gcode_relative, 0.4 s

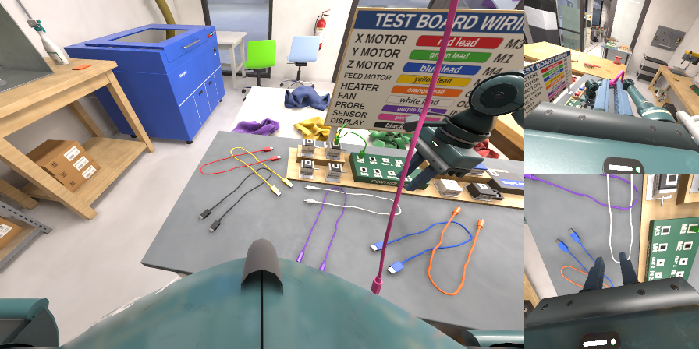R 394 -349 142, -1 13 -99, 100 -2 -1, 28. L 325 -75 580, -1 -99 -10, -100 1 -1, 11. Base. Head 0 47. Camera 109 1 468, 68 0 -73, 0 -100 0

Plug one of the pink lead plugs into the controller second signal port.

T2 G91 G1 X0.0 Y0.0 Z0.0 A0.0 B0.0 C0.0 S0.0
M100 (base) 3.6 -34.7 -1.1
